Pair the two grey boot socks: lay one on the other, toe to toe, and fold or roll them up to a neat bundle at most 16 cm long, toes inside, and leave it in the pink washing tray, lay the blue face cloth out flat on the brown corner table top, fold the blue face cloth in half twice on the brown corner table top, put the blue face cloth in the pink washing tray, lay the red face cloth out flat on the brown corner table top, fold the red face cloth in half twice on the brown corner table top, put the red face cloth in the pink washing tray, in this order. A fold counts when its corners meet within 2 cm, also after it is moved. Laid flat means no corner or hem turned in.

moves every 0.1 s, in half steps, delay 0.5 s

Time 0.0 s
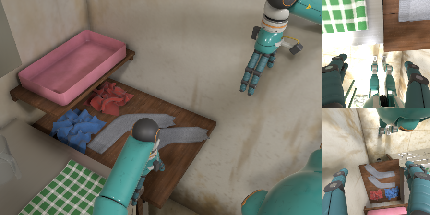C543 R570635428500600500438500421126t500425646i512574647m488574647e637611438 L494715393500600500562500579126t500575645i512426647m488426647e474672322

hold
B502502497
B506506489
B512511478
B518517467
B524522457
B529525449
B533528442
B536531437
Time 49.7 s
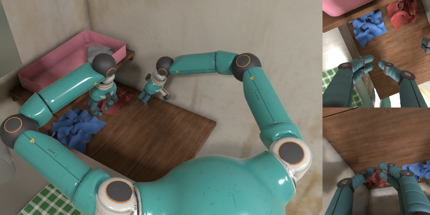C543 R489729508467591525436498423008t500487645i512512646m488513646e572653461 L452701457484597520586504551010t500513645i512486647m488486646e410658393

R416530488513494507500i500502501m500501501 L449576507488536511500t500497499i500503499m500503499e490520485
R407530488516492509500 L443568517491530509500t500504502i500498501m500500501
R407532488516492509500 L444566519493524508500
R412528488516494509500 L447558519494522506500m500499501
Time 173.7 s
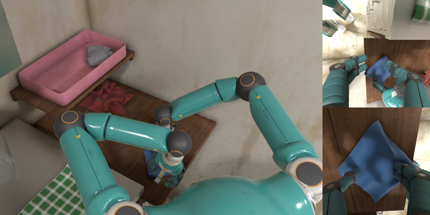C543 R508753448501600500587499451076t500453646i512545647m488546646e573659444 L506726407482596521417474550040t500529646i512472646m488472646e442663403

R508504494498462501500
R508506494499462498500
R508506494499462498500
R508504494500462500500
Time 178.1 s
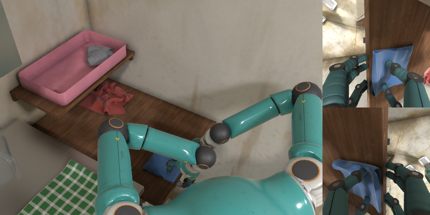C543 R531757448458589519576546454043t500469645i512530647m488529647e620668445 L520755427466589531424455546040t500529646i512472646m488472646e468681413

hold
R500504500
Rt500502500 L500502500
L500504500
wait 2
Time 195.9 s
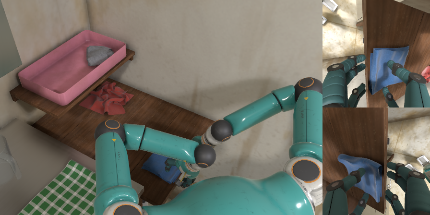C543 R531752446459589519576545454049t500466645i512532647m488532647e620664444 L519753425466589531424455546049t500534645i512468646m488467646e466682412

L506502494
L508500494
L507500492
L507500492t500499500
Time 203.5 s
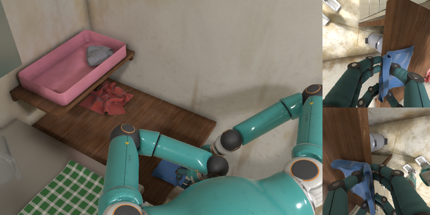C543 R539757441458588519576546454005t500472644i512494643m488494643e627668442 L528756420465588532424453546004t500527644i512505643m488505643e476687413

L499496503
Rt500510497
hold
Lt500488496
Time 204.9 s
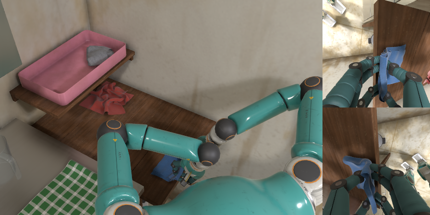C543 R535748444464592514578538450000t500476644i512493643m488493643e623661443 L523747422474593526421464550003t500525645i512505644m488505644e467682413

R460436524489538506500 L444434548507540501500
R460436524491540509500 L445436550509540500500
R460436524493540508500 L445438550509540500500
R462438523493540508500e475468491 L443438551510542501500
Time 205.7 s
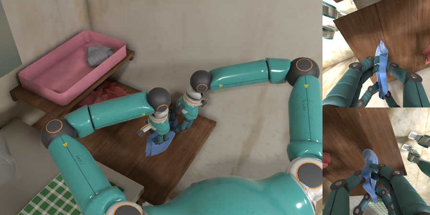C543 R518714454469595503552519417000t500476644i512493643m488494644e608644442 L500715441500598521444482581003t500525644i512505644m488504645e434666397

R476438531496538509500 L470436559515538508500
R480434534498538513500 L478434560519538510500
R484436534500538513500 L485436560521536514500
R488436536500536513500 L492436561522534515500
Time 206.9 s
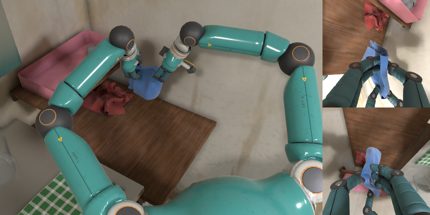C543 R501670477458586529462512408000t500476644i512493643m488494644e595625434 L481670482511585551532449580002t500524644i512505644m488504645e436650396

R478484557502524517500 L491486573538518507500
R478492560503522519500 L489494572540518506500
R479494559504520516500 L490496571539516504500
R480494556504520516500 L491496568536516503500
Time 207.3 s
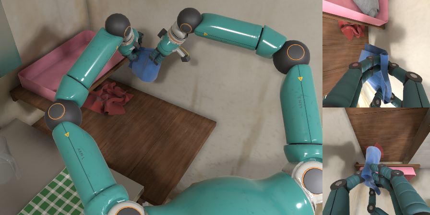C543 R499661486457582539442508419000t500476644i512493643m488494644e591624432 L480661495515576564550439561002t500524644i512505644m488504645e440649398

R481494549503518514500 L491494559531514504500
R483496541502514512500 L491498550527512504500
R488496532503512510500 L494498540522508504500
R491496525502510508500 L496500531517506502500
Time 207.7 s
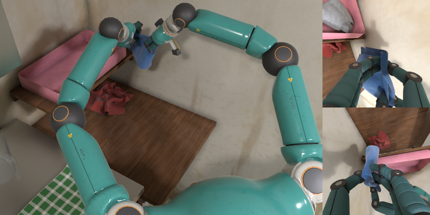C543 R494657499455575548428501431000t500476644i512493643m488494644e584626433 L479657512522556580561428534002t500524644i512505644m488505644e442654401

L498498517
R499500503 L498502505504500500500
hold
L500502500500500500500
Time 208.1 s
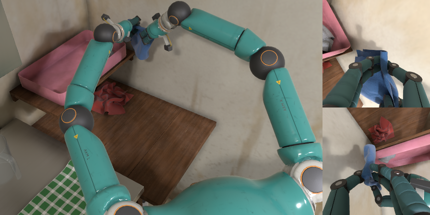C543 R490656510454570555420495440000t500476644i512493643m488494644e576630434 L477656525530538588565425511002t500524644i512505644m488505644e446660404

L500500500
hold
hold
hold
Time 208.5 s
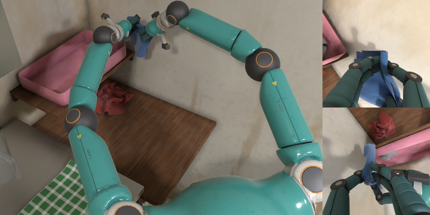C543 R490656512454568557418493443000t500476644i512493643m488494644e574631434 L477656528531532589566425505002t500524644i512505644m488505644e448662406

hold
hold
hold
hold
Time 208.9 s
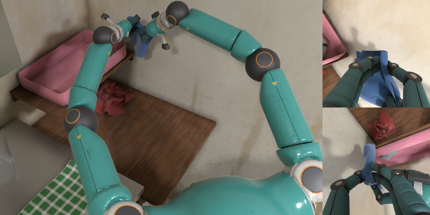C543 R490656512454568557418493442000t500476644i512493643m488494644e574631434 L477656528531533589565425505002t500524644i512505644m488505644e448662406

B503497505
B509492514
B516485525
B523479535
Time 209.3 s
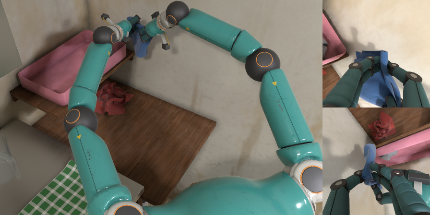C543 R490656512454568557418493442000t500476644i512493643m488494644e574631434 L477656528531533589565425505002t500524644i512505644m488505644e448662406

B528475544
B532472550
B535469554
B537468556
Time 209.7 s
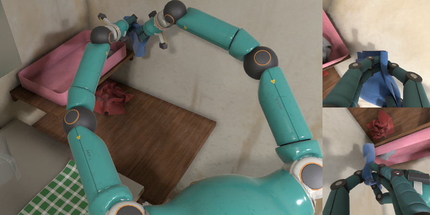C543 R486655513453568556420494440000t500476644i512493643m488494644e573631436 L473655528529532590565425506002t500524644i512505644m488505644e448662406

B537468556
B534470554
B531473549
B527477542
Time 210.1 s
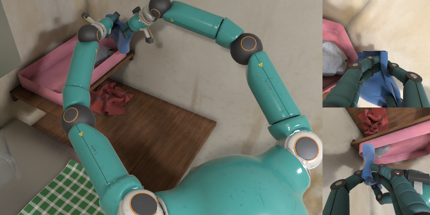C543 R469655520445568549429493430000t500476644i512494643m488494644e566631454 L453656533516533593564425516002t500524644i512505644m488505644e446662408

B521481534
B515486524
B508492513
hold
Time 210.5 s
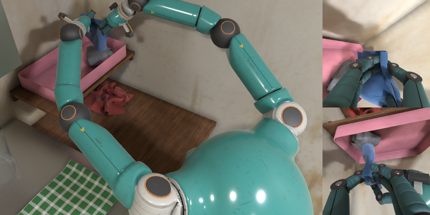C543 R447656525438568538442493419000t500476644i512494643m488494644e554631476 L430656535500533594560425526002t500524644i512505644m488505644e443662410

hold
hold
hold
hold
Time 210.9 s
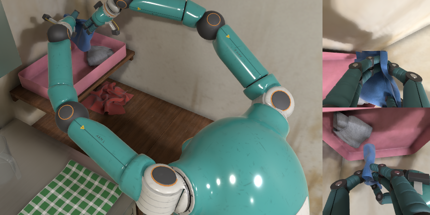C543 R434656525435568532450493414000t500476644i512494643m488494644e544631488 L416656534491533594557425532002t500524644i512505645m488505644e441662410

hold
hold
hold
R500500500
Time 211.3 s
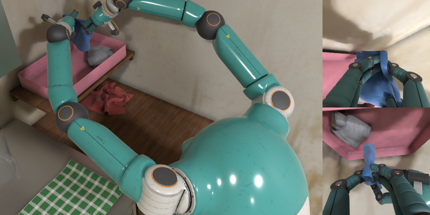C543 R434655524435568532450493413000t500476644i512494643m488494644e543631489 L416656533491533594557425532002t500524644i512505645m488505644e441662410

hold
hold
hold
hold
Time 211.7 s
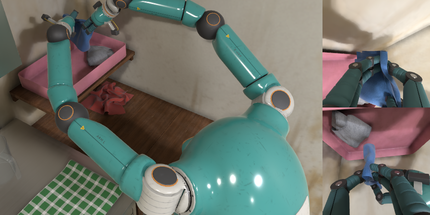C543 R434656524435568532450493413000t500476644i512494643m488494644e543631489 L416656533491533594557425532002t500524644i512505645m488505644e441662410

hold
hold
hold
hold
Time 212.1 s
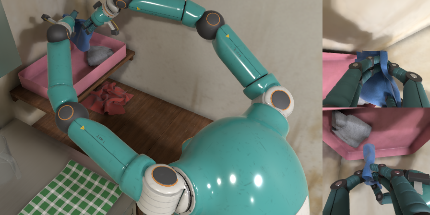C543 R434656525435568532450493413000t500476644i512494643m488494644e543631489 L416656533491533594557425532002t500524644i512505645m488505644e441662410

hold
hold
hold
hold
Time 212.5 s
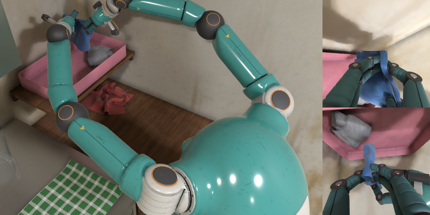C543 R434656525435568532450493413000t500476644i512494643m488494644e543631489 L416656533491533594557425532002t500524644i512505645m488505644e441662410

hold
hold
hold
hold
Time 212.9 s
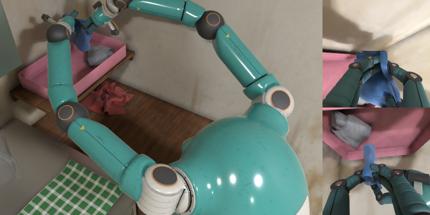C543 R434656524435568532450493413000t500476644i512494643m488494644e543631489 L416656533491533594557425532002t500524644i512505645m488505644e441662410

R504518498500500491500 L504520498493500499500
R509540495499502485500 L504540495486500499500
R506556490499502480500 L501556490478500498500
R502562483501502477500 L498562483474500498500
R489560467507502480500 L485558472476500497500
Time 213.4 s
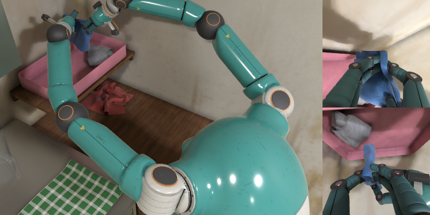C543 R434656524435568532450493413000t500476644i512494643m488494644e543631489 L416656533491533594557425532002t500524644i512505645m488505644e441662410

R475552457513502486500 L474550460478500496500
R469546451515502490500 L468544454478500498500
R467546452514500492500 L466544454478500498500
R468546454514500492500 L466544454478500498500
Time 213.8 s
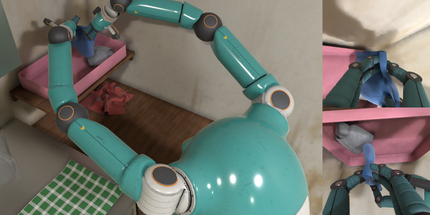C543 R435663523442575532449498414000t500476644i512494643m488494644e541633488 L417664532491542590557428539002t500524644i512505645m488505644e441663410

R467544452517500493500 L466542454478500498500
R464540449521498498500 L463536452483500498500
R463534447526496502500 L461532453487500498500
R465530451524496503500 L462528455490500499500
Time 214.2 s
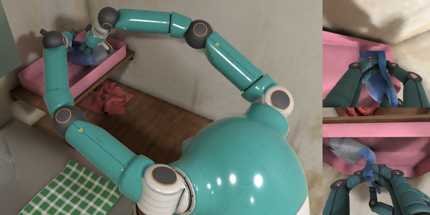C543 R431676515452578539448511415000t500476644i512494643m488494644e533636481 L412676523492557582556435551002t500524644i512505645m488505644e439664408

R468524458520496503500 L467522459491498500500
R473516467515498503500 L472516469494498501500
R481510474511498503500 L481510478496500500500
R491504487506498503500 L489506488
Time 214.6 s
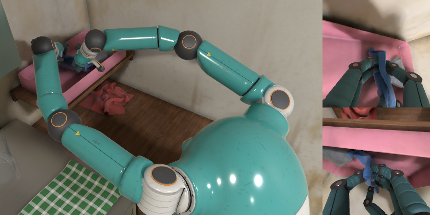C543 R423685504455575549450524417000t500476644i512494643m488494644e524641471 L404685513493569572555442561002t500524644i512504645m488505644e436665404

R498500496 L495502496
hold
hold
R499494494 L499494498
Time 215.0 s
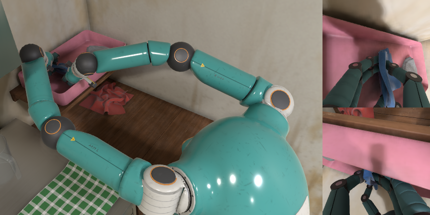C543 R416690495452565558452536420000t500477644i512494643m488494644e518645462 L397690504493573568554446564002t500524644i512504645m488505644e433666399

R496488488 L499488494
R495484487500500500500 L498484492
R495482487 L498484492
R496484488 L499486494
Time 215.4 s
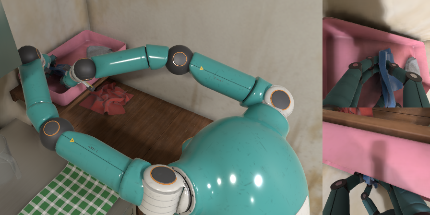C543 R414691493451563560452537421000t500477644i512494643m488494644e517646460 L395691502494574567554446565002t500524644i512504645m488505644e432666398

R495488491t500508498i500496499m500495497 L497488495
R497494495t500503499i500500501m500499499
Rt500501500i500501501m500501500
hold
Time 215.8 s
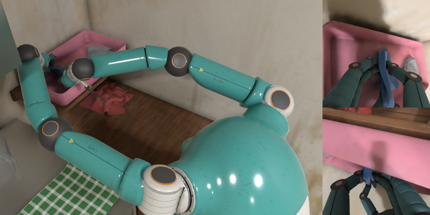C543 R413688491451563560452538421000t500477644i512494643m488494644e517646458 L395688500493574567554446565002t500524644i512504645m488505644e432665397

Rm500499499 L501500502
hold
hold
R505494504498500501500 L505494504
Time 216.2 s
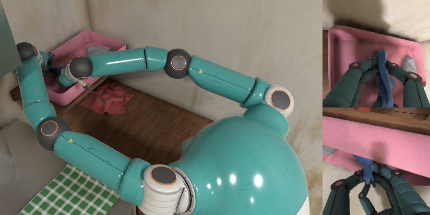C543 R413686490451563560452537421001t500477644i512494644m488495645e516647456 L395686499493574567554446565002t500524644i512504645m488505644e432664397

R508486511494500501500 L507488510503500501500
R511480517492500502500 L511484512504500500500
R513482516492502502500 L511484512504500500500
R513482516492502502500 L509482513
R513482516492500502500 L509482513503500501500
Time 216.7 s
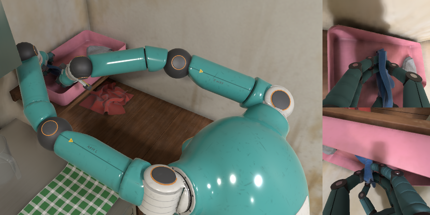C543 R413686490451563560452537421002t500476644i512495644m488496645e516647456 L395686500493574567554446565002t500524644i512504645m488505644e432664397

R510484515494500501500 L508486511503500501500
R508488511496500500500 L506490508503500501500
L504494503
R501498502498500501500
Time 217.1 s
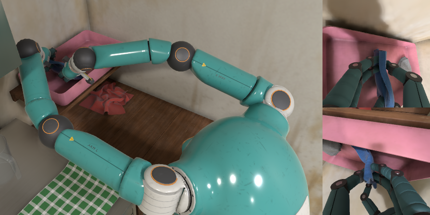C543 R415683493450566556451532419002t500476644i512495644m488496644e519643460 L397683502493572569554445563002t500524644i512504645m488505644e433663398

R500500500 L500500500
hold
hold
R508480511494502501500 L508482511504500500500
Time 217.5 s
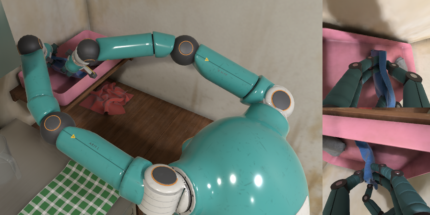C543 R418679496450568554450528418002t500476644i512495644m488496644e522640465 L399679505493571570554444562002t500524644i512504645m488505644e434662399

R519460524486502503500 L519462522512500501500
R528442535480502506500 L527446533514500501500
R533438544479500507500 L531440540517500502500
R533438553481500508500 L532442551523500501500
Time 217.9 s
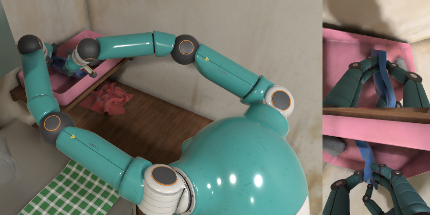C543 R418679496449568553450527418002t500476644i512495644m488496644e522639465 L399679505493571570555444562002t500524644i512504645m488505644e434662399

R532446555485500510500 L532450555526500502500
R528456556490500510500 L527458554526500502500
R526462552492500511500 L525464550526500502500
R520472541496500509500 L519474540522498502500
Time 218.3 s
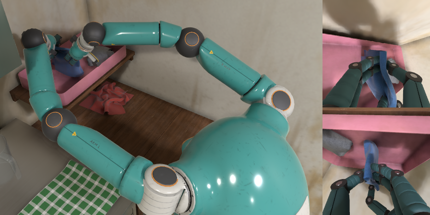C543 R422670502448572546448516416002t500476644i512495644m488496644e526636470 L403670510493565576555439557002t500524644i512504645m488505644e435660401

R513480529497500506500 L513482529515498503500
R506488515 L506490515508500502500
hold
hold
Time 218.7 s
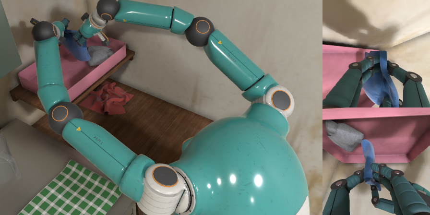C543 R430658515442572538448503415002t500476644i512495644m488496644e536631481 L410658524492547588556429543002t500524644i512505645m488505644e439659407

hold
hold
R500500500 B497503495
B492508486
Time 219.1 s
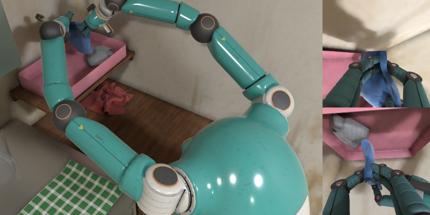C543 R432655519440571537448500415002t500476644i512495644m488496644e538631483 L412656528491541591557427538002t500524644i512505645m488505644e440659408

B486515476
B480521466
B474527456
B471531449
